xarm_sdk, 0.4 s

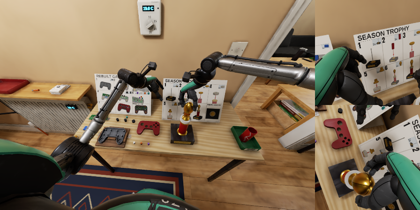R 484 -44 270, -27 -24 -93, 64 67 -37, 54, tips 15 12 125, 24 81 125, 6 81 125, -10 40 66, -22 40 59. L 548 105 280, 7 -58 -81, -99 -13 0, 59, tips 15 4 124, 15 -96 125, 6 -44 74, -10 -40 66, -21 -39 59. Base. Camera 97 19 632, 70 17 -70, 23 -97 -1
right.set_servo_cartesian([484.0, -44.1, 270.2, -158.6, -1.5, 135.7])
right.set_gripper_position(474)
right.move_thumb(15.1, 12.5, 124.8)
right.move_index(24.1, 81.2, 125.4)
right.move_middle(5.8, 80.9, 125.2)
right.move_ring(-9.7, 40.5, 65.6)
right.move_little(-21.7, 39.6, 59.0)
left.set_servo_cartesian([548.1, 104.9, 279.6, 179.9, -36.0, -82.7])
left.set_gripper_position(519)
left.move_thumb(15.2, 3.5, 124.2)
left.move_index(14.6, -96.4, 125.2)
left.move_middle(6.1, -43.6, 74.0)
left.move_ring(-10.1, -40.4, 66.0)
left.move_little(-21.2, -39.3, 59.3)
base.move(0.0, 0.0, 0.0)

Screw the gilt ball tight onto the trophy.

right.set_servo_cartesian([482.1, -41.3, 270.7, -159.4, -1.3, 192.3])
right.move_thumb(15.2, 12.6, 124.8)
right.move_index(24.1, 81.3, 125.4)
right.move_little(-20.7, 38.6, 60.0)
left.set_servo_cartesian([547.9, 105.0, 279.8, 179.9, -36.0, -82.7])
left.set_gripper_position(517)
left.move_thumb(15.3, 3.5, 124.2)
left.move_index(14.7, -96.6, 125.2)
left.move_middle(6.1, -43.3, 73.4)
left.move_ring(-10.1, -40.5, 66.1)
left.move_little(-21.7, -39.4, 58.4)
